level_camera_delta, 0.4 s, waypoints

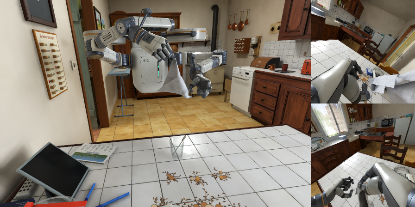R 65 41 682, 63 71 32, 46 -1 -89, 0, tips 15 41 125, 16 53 126, 6 45 63, -10 43 56, -22 42 51. L 162 192 690, -61 43 -67, -74 1 68, 17, tips 17 -25 106, 17 -69 108, 7 -43 74, -10 -40 66, -22 -39 60. Camera 1260, -1 32 95, 100 4 0

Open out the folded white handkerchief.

R497501498499516500500t501513495i502487495m500500501r500500500l500500500 L508501515497493501501t500500500i500500500m500500500r500500500l500500500
